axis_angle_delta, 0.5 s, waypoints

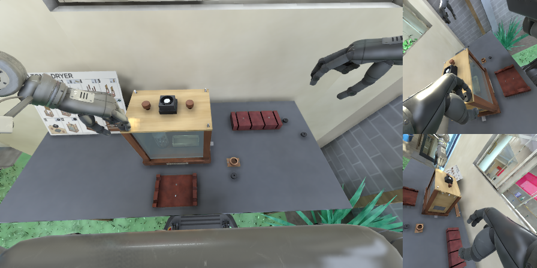R 383 -344 372, 12 17 -98, 56 80 21, 61, tips 15 9 125, 24 84 125, 6 84 126, -10 40 66, -22 39 60. L 334 234 274, 0 0 -100, -26 97 0, 24, tips 15 -22 125, 15 -77 126, 7 -44 74, -10 -40 65, -21 -39 59. Base. Head -2 54. Camera 89 -4 615, 55 -2 -84, -3 -100 0

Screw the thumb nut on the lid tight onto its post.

right position: -0.1 0.1 0.1; rotation: -0.79 -0.60 -0.08 0.1; gripper: 6.0; thumb: 0.0 0.0 0.0; index: 0.0 0.0 0.0; middle: 0.0 -0.1 0.0; ring: 0.0 0.0 -0.1; little: 0.1 0.0 -0.1
left position: 2.1 2.2 0.1; gripper: 2.0; thumb: 0.0 0.0 0.0; index: 0.1 0.9 -0.1; middle: -0.1 0.0 0.1; ring: 0.0 0.0 0.0; little: 0.0 0.0 0.0
base: 0.0 0.0 0.0
head: -0.1 0.0
